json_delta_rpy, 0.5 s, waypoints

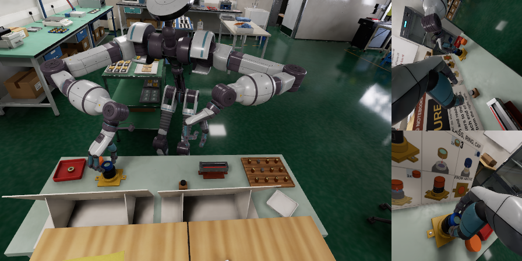R 728 -86 102, 0 3 -100, 91 -41 -1, 39, tips 23 26 153, 30 86 154, 6 85 154. L 581 285 212, 41 13 -90, -32 95 -1, 23, tips 22 -28 154, 22 -88 155, 9 -54 92. Camera 1249 416 826, -77 -15 -62, -24 97 7

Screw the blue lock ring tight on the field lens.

{"right": {"position": {"x": 1.8, "y": -1.1, "z": -0.9}, "rotation": {"roll": -1.3, "pitch": -0.1, "yaw": -13.0}, "grip": 0.36, "thumb": {"thumb_x": -0.3, "thumb_y": -2.4, "thumb_z": 0.1}, "index": {"index_x": -0.1, "index_y": 2.6, "index_z": 0.0}, "middle": {"middle_x": 0.0, "middle_y": 2.0, "middle_z": -0.1}}, "left": {"position": {"x": 0.5, "y": 0.1, "z": -0.4}, "rotation": {"roll": -0.1, "pitch": 0.0, "yaw": 0.0}, "grip": 0.20, "thumb": {"thumb_x": 0.7, "thumb_y": -0.7, "thumb_z": 0.0}, "index": {"index_x": -0.4, "index_y": 0.4, "index_z": -0.1}, "middle": {"middle_x": 0.0, "middle_y": -0.1, "middle_z": 0.2}}}
